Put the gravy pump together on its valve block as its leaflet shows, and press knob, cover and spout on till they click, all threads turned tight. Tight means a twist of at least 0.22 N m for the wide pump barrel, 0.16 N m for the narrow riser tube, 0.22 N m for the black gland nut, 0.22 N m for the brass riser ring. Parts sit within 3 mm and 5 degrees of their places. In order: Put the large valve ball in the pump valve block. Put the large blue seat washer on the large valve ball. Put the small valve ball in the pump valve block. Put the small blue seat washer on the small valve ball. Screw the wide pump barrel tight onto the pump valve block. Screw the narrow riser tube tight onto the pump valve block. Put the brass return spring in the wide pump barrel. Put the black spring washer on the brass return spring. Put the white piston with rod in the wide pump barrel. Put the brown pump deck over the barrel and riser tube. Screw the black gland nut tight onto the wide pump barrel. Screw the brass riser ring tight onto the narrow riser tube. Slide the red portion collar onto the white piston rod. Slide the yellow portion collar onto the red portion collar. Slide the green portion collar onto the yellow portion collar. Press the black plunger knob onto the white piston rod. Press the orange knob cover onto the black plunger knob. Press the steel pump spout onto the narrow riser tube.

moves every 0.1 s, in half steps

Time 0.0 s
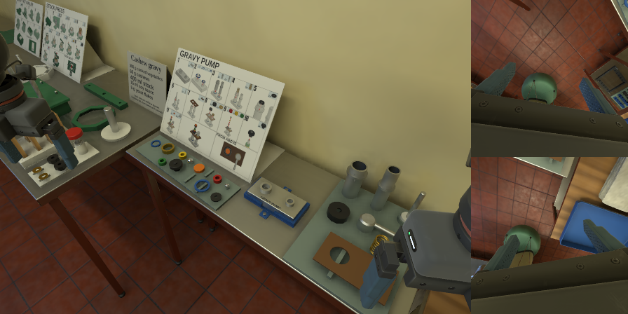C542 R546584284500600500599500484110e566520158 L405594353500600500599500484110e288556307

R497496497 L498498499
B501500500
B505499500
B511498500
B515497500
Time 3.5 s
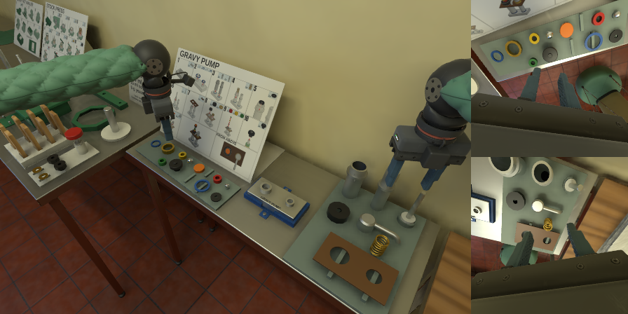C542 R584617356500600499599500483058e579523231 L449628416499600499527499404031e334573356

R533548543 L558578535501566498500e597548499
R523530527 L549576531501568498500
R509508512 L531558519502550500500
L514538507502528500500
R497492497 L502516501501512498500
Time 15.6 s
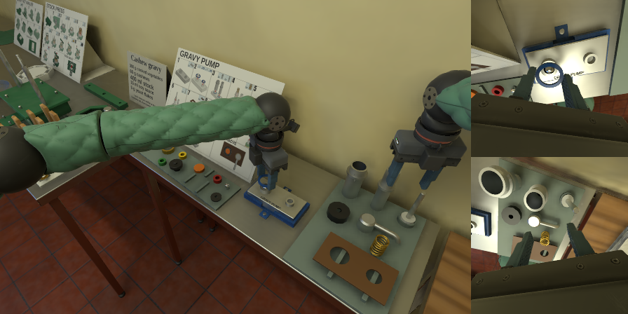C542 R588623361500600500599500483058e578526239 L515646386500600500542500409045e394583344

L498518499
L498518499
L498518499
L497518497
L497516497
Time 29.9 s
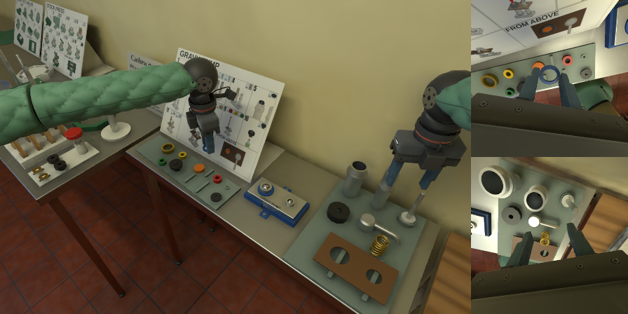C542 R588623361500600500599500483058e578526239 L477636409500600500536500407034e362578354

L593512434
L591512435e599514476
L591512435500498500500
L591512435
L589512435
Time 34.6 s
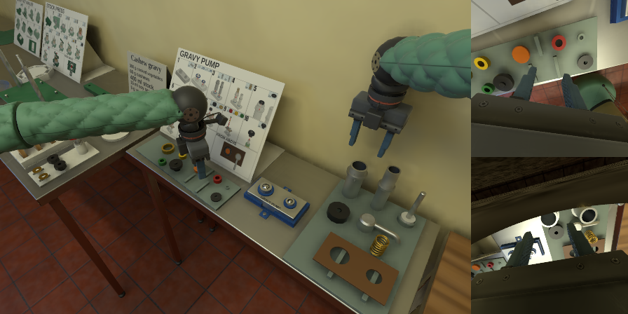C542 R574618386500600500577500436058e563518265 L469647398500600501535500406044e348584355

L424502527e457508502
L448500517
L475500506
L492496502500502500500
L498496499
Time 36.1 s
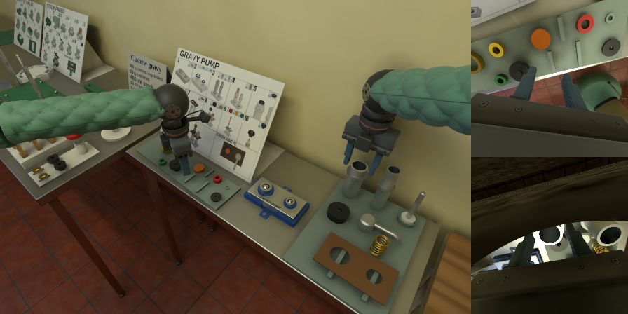C542 R574634386500600500577500436054e564525270 L457647403500600500534500406044e338584356

R497514497
hold
hold
R498494499
R498496499500500500482
hold
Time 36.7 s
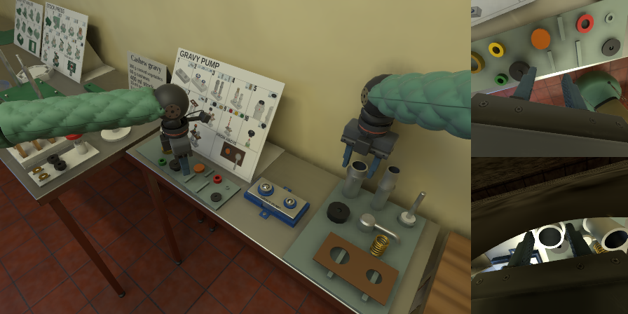C542 R573637386500600500577500436053e564526270 L457647403500600500534500406044e338584356

hold
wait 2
R498494499500500500492
hold
hold
R497478497
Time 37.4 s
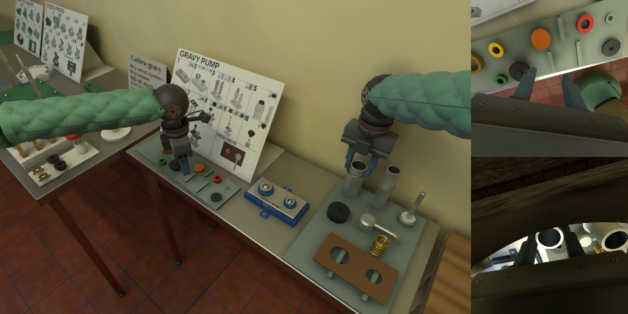C542 R574637386500600499577500436042e564526270 L457647403500600500534500406044e338584356

R497460497e489496515
R498442499
R491432498
R460440497
R423454498501498498500
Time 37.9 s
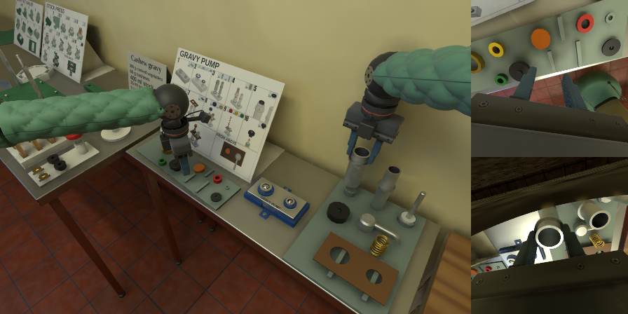C542 R570624386499600500577500436042e562519267 L457647403500600500534500406044e338583356

R403474499501484498500
R401490497500466500500
R406496496498438500500
R419496497498416500500 L500498498
R421498497500406502500e493524531
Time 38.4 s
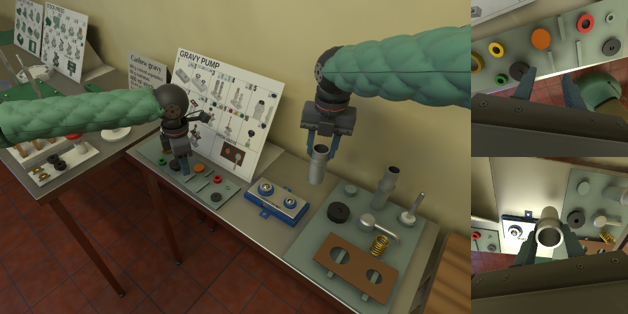C542 R545622386501600500597499476042e559516269 L457648403500600500534500406044e339584356

R421498497500406502500e491524531
R417496497500404500500
R417496497500406500500
R421496497500408500500
R427498497500414500500
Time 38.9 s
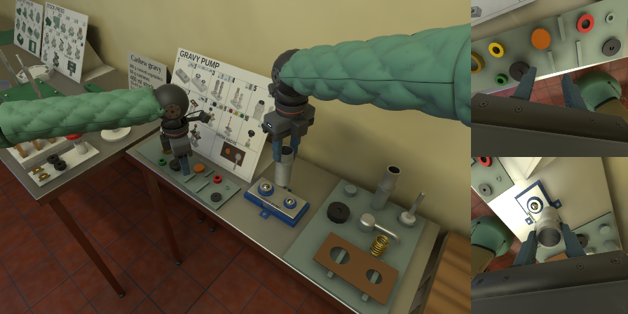C542 R523622386500600500579500561042e559519272 L457648403500600500534500406044e338584356

R444496497500434500500
R462494497500456500500
R479496497500478500500
hold
hold
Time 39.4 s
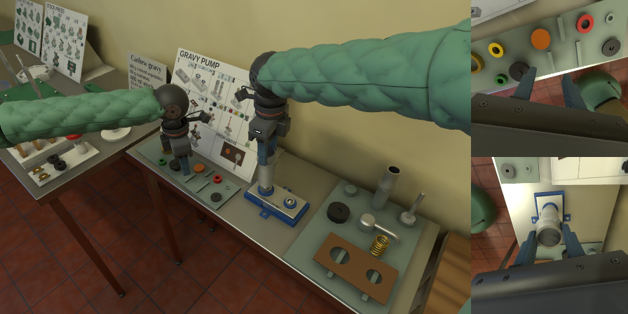C542 R515623386500600500552500586042e558521275 L457648403500600500534500406044e339584356

hold
R500502500500500500490
R500512500
R498518500
R498516499
R500516498
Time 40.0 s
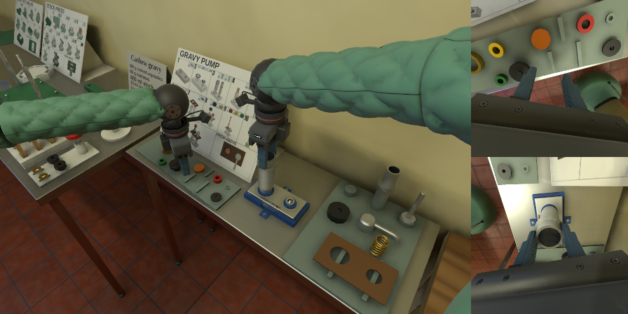C542 R515627387500600500552500586042e558522276 L457648403500600500534500406044e339584356

R499514496
R497506497
hold
hold
R498500499500530500500
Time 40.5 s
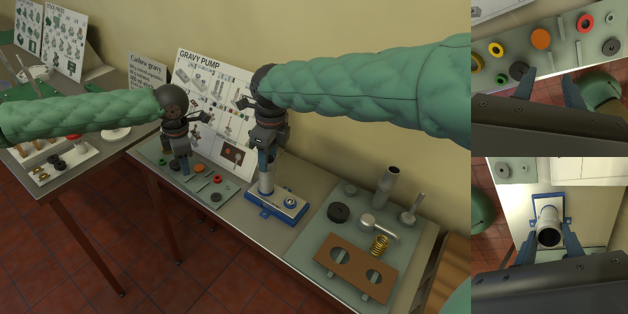C542 R515629387500600500554500584042e558523277 L457648403500600500534500406044e339584356

R498500499500560500500
R497500497500584500500
R497500497500602500500
R498500499500610500500
R498500499500610498500
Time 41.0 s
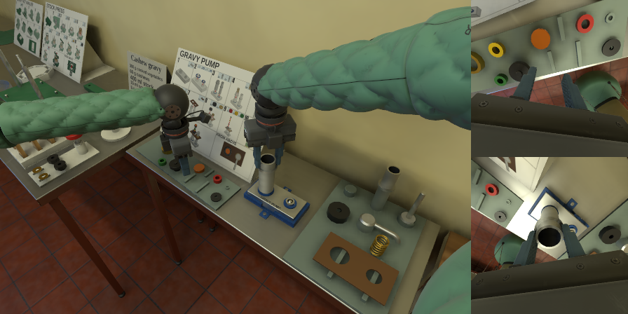C542 R515629387500600500598500521042e553517278 L457648403500600500534500406044e339584356

R498500499500608498500
R500500498500610500500e456476531
R500500498500608498500
R500498498500610498500e472494527
R500498498500610498500e489512521
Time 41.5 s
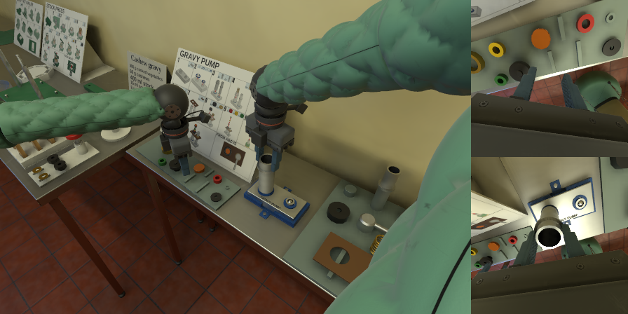C542 R515630387500600500560500420042e544507281 L457648403500600500534500406044e339584356

R499498496500610498500e493516520
R499498496500610498500e495516520
R499498496500608500500e495516522
R499498496500610500500e495518522
R499498496500604498500e498522519
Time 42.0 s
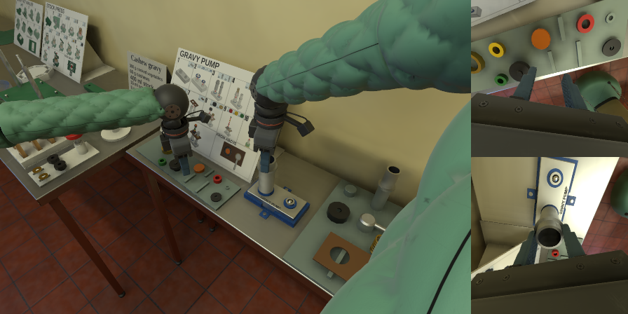C542 R515630387500600500470500405042e544507281 L457648403500600500534500406044e339583356

R499498496500590498500e512536516
R499498496500572500500e526548512
R499498496500540500500
R499498496500512500500e504528517
R497498497500502500500
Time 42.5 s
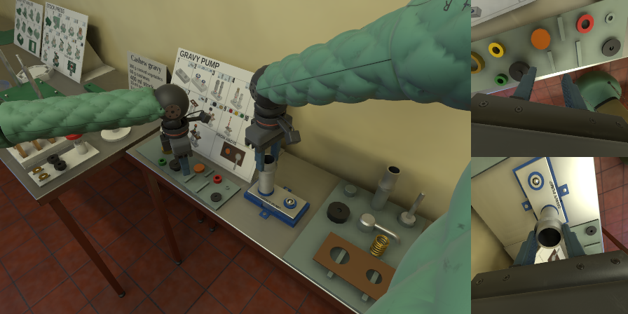C542 R515630387500600500425500433042e548511280 L457648403500600500534500406044e339583356

R499498496
R499500496500500500510
R499500496500500500507
hold
hold
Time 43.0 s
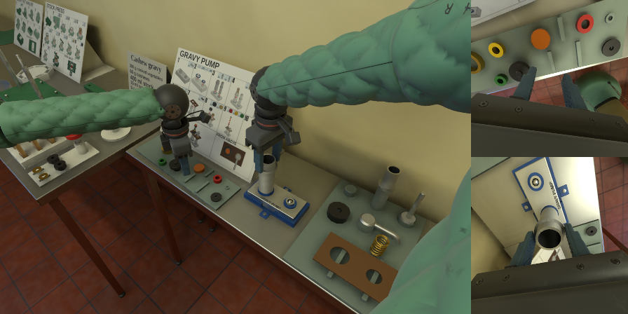C542 R515630386500600500425500434049e548512280 L457648403500600500534500406044e339584356

R498496499500494500500
R498496499500470500500
R498496499500442500500
R498496499500416500500
R499496496500398500500
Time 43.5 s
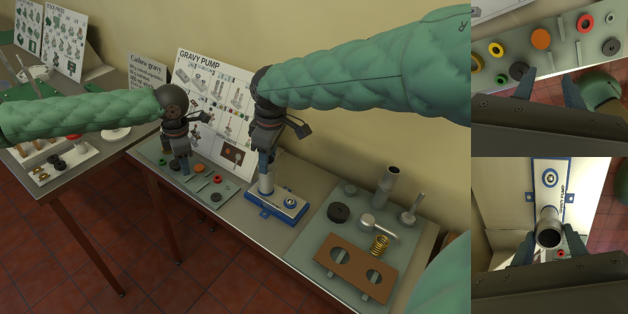C542 R515630387500600500467500406049e552516279 L457648403500600500534500406044e339584356

R499496496500392500500
R498496499500390500500
R498496499500390500500
R496496499500394500500
R497498497500392500500
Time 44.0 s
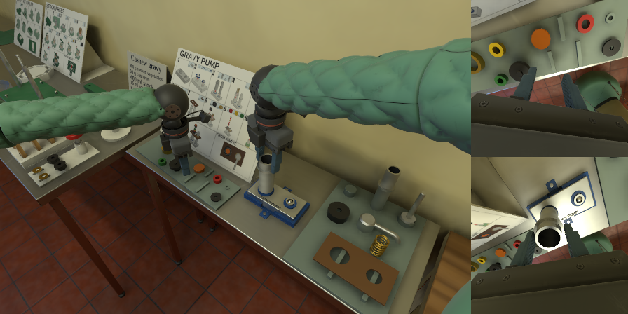C542 R515630387500600500565500424049e558525277 L457648403500600500534500406044e339584356

R498496499500392500500
R500496498500390500500e510544514
R498496499500390500500
R497498497500390500500
R498496499500394500500e505536513
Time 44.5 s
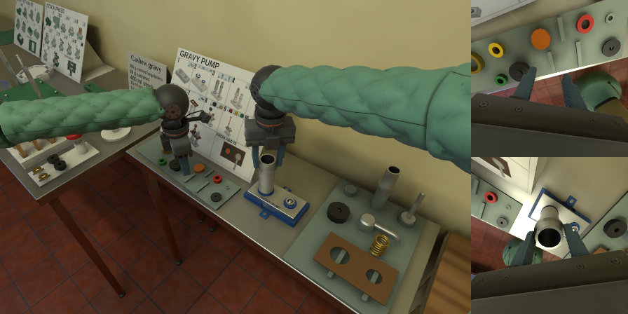C542 R515630386500600500600500509049e563532276 L457648403500600500534500406044e339584356

R498496499500394500500
R498496499500390500500
R498496499500392500500
R497498497500390500500e501534514
R498496499500394500500
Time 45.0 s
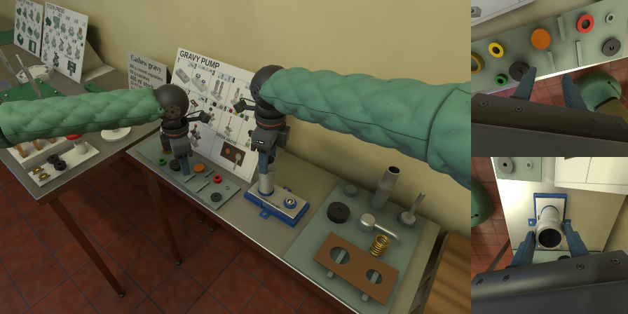C542 R515630386500600500534500594049e565538275 L457648403500600500534500406044e339584356

R500496498500394500500
R498496499502390500500
R497496497502392500500e494512516
R498496499500390500500
R498496499500390500500e490508519
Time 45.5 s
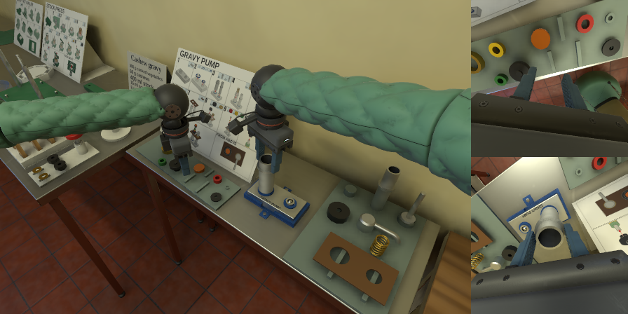C542 R515630387500600500435500576049e566540275 L457647403500600500534500406044e339584356

R498498499500394500500
R498496499500396500500e490506517
R498496499500408500500e480478517
R497496497502426500500e470460522
R497496497502458500500
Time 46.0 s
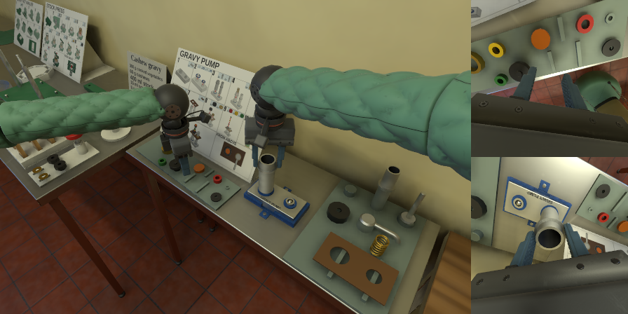C542 R515630386500600500400500504049e564534275 L457648403500600500534500406044e339584356

hold
hold
hold
R498496499500500500460
R498496499500500500460
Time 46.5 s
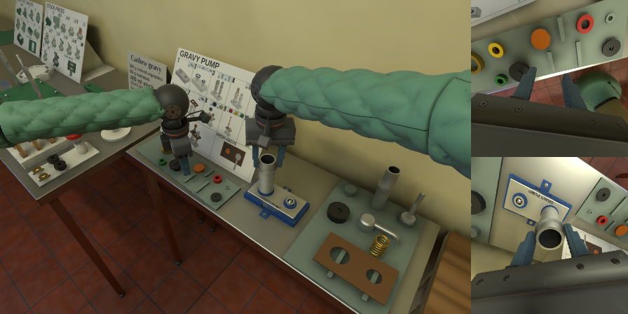C542 R515630386500600500400500502049e564534275 L457648403500600500534500406044e339584356

R498496499500500498460
R498496499500500498460
R498496499500506500490
R498496499500528500490
R498496499500554500490
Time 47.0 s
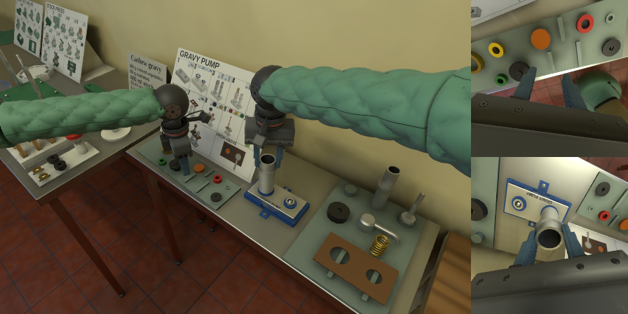C542 R515630386500600500401500511041e563533275 L457648403500600500534500406044e339584356

R498496499500580500500
R498496499500598500500
R498496499500608500500
R500496498500610500500
R500496498500610500500
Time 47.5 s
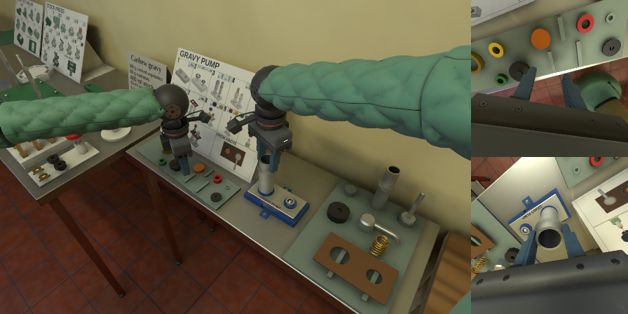C542 R515630387500600500458500591041e560527276 L457648403500600500534500406044e339584356

R500496498500608498500
R500496498500606498500
R499496496500608498500e465476527
R499494496500610500500
R499494496500610498500
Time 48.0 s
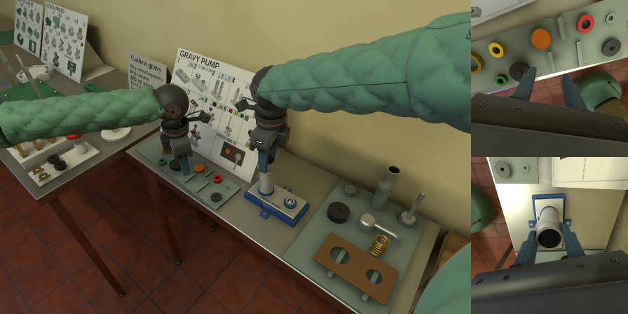C542 R515630387500600501558500582041e553518278 L457648403500600500534500406044e339584356

R499494496498606499500
R499494496500606500500e456476531
R499494496500608500500
R499494496500608498500e464486529
R499494496498610499500e478502526
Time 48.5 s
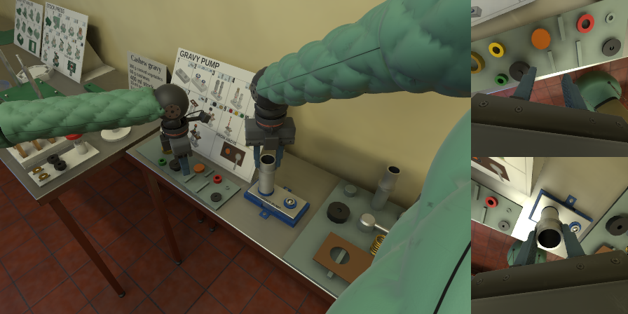C542 R515630387500600500600500492041e544508281 L457647403500600500534500406044e339583356

R499494496500608500500e491514521
R499494496500608498500e495518520
R497494497500606500500e496518519
R497494497500610500500e496518519
R497494497500608500500e496518519
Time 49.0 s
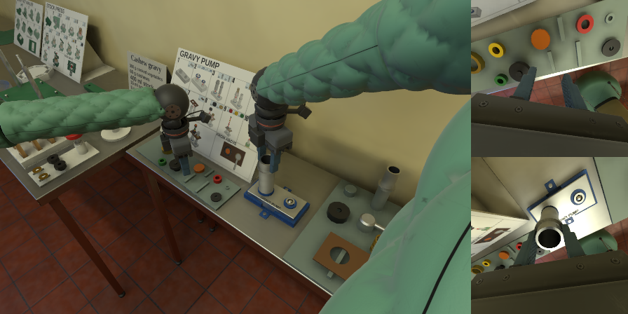C542 R515630387500600500543500410041e544507281 L457648403500600500534500406044e339583356

R497494497500608500500e496520519
R497494497500608500500e496520519
R497494497500608500500e496520519
R497494497500606500500e500522518
R497492497500588500500e516536515
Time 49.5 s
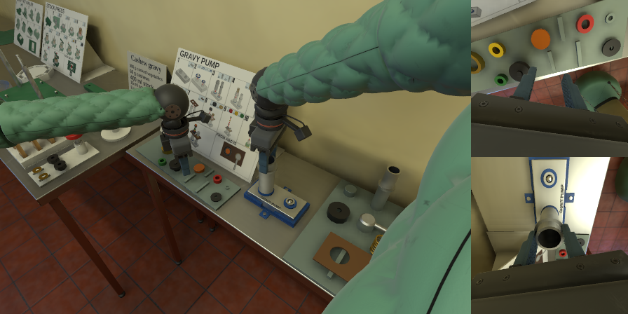C542 R515631387500600500454500411041e544507281 L457648403500600500534500406044e339584356

R497492497500568500500e527548510
R497492497500538500500e519542512
Re506528515
hold
hold
R498492499500500500510
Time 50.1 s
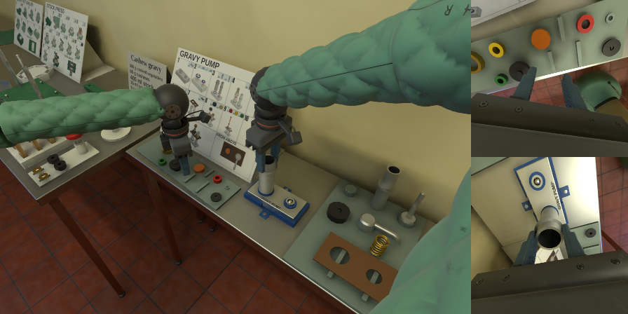C542 R515631387500600500428500431041e548512280 L457648403500600500534500406044e338583356

R498492499500500500508
hold
hold
R498500499500494500500
R498498499500468500500
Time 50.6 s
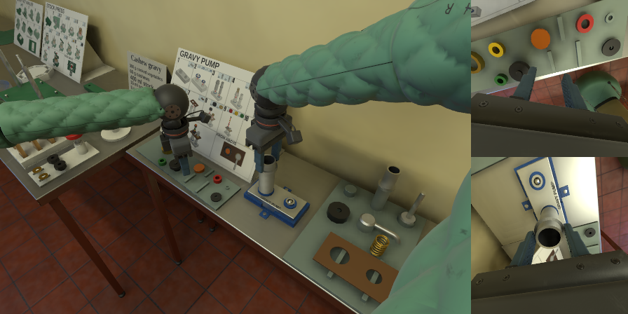C542 R515630387500600500429500429049e548512280 L457648403500600500534500406044e339584356

R500496498500440500500
R499496496500416500500
R497498497500400500500
R498496499500394500500
R498496499500392500500
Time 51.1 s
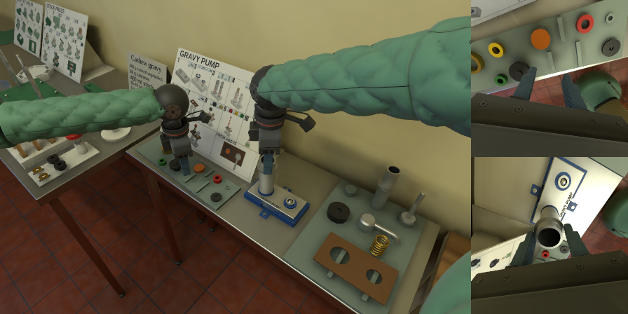C542 R515630387500600500503500400049e555520278 L457648403500600500534500406044e339584356

R498496499500392500500
R498496499500392500500
R497498497500392500500
R497496497500392500500
R500496498500392500500e510544514
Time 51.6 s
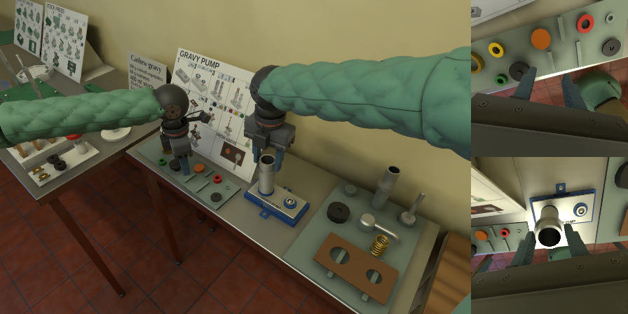C542 R515630386500600500588500453049e560528276 L457648403500600500534500406044e339584356

R498496499500394500500
R498498499500390500500
R498496499500390500500
R498496499500394500500e504536516
R498496499500394500500
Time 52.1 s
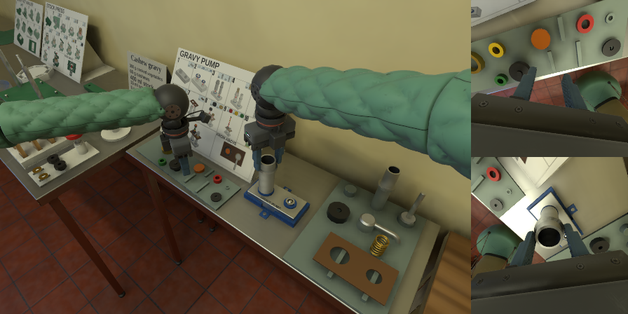C542 R515630387500600500591500543049e564535275 L457648403500600500534500406044e339584356

R498496499500392500500
R497498497500392498500e499530515
R497496497502392500500
R498496499500394500500
R498496499500390500500
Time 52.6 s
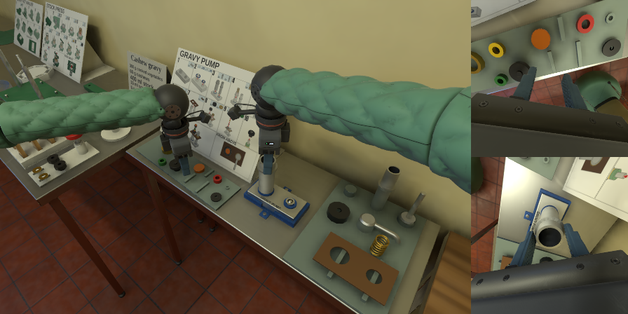C542 R515630387500600500499500600049e566540275 L457648403500600500534500406044e339584356

R498496499500392500500e492514518
R498496499500392500500
R498494499500392500500e490506517
R497496497500392500500
R498496499502394500500e490502517
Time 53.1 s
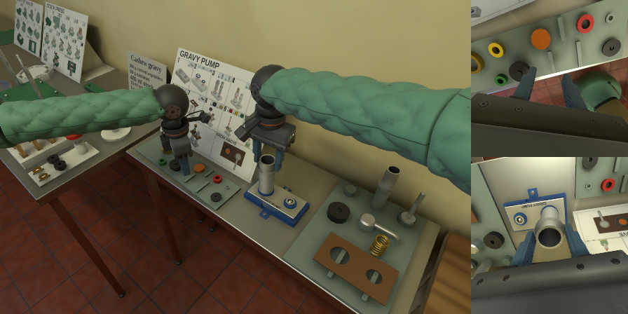C542 R515630386500600499413500550049e566540275 L457648403500600500534500406044e339584356

R498498499502406500500e480480519
R498494499500426500500e470462522
R497494497500458500500
Re486496518
R500498498
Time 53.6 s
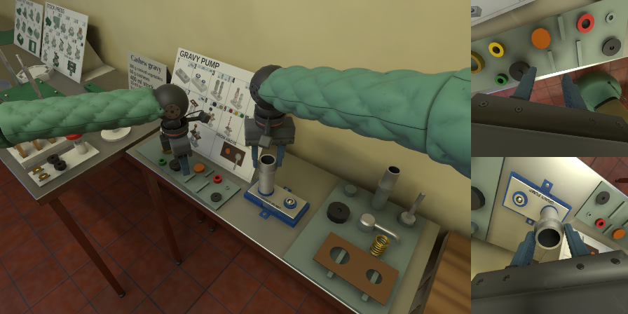C542 R515630386500600500400500496049e563533275 L457648403500600500534500406044e339584356

hold
hold
hold
R497496497500500500460
R497496497500500500460
R500496498500500500460
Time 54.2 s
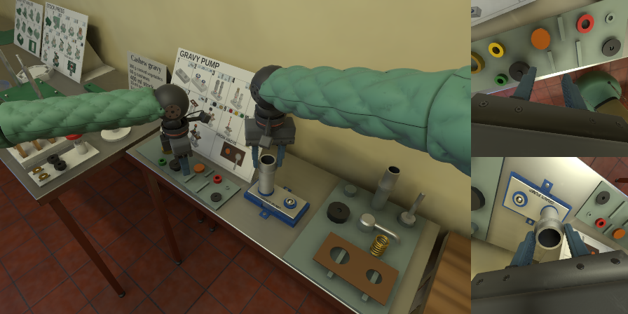C542 R515630386500600500400500497049e563533275 L457648403500600500534500406044e339584356

R498496499500500500460
R498496499500500500490
R498496499500500500490
R498496499500516500490
R498496499500544500500
R498496499500574500500
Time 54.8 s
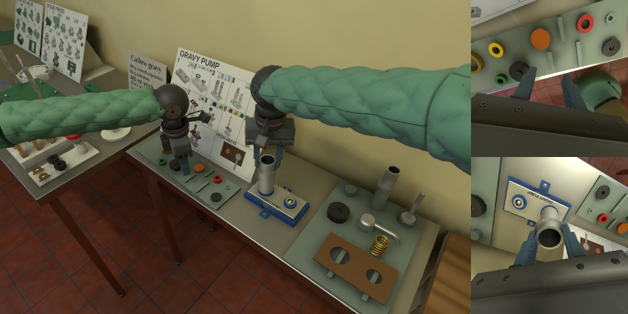C542 R515630386500600500400500506041e563532276 L457648403500600500534500406044e339584356

R498496499500596500500
R498496499500604500500
R500496498500608500500
R500496498500608500500
R500496498500608500500
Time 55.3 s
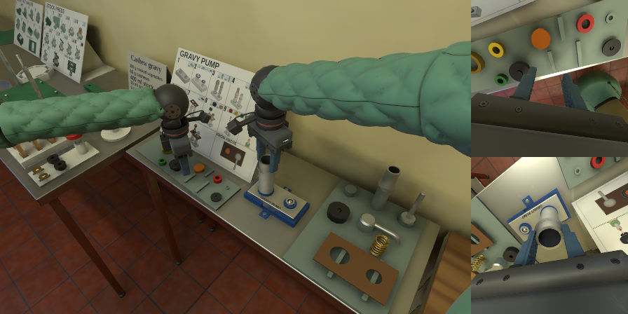C542 R515630387500600500446500584041e558525277 L457648403500600500534500406044e339584356

R500496498500610500500
R500496498500608500500
R500496498500608498500
R499496496500608498500
R499496496500608498500
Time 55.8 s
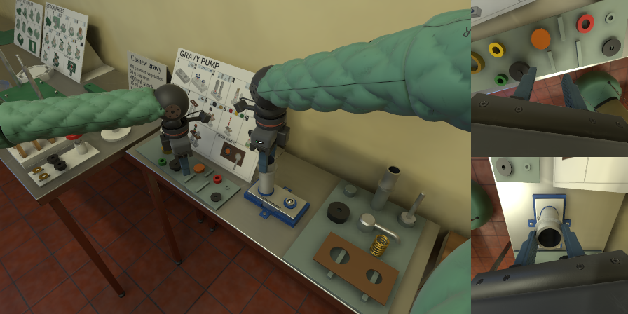C542 R515630387500600501554500584041e552516278 L457648403500600500534500406044e339584356

R499496496498608500500
R499496496498608500500
R499494496498608499500
R499494496498610499500e468492528
R499494496498608499500e485508522
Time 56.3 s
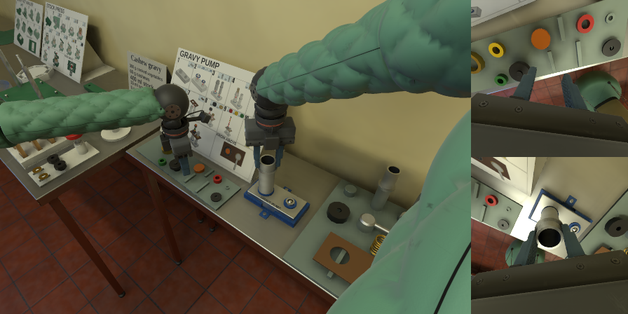C542 R515630387500600500600500494041e544508281 L457648403500600500534500406044e339584356

R499494496500606500500e493516520
R499494496500610500500e495516520
R497494497500610500500e496518519
R497494497500606500500e498520519
R497494497500608500500e498520519
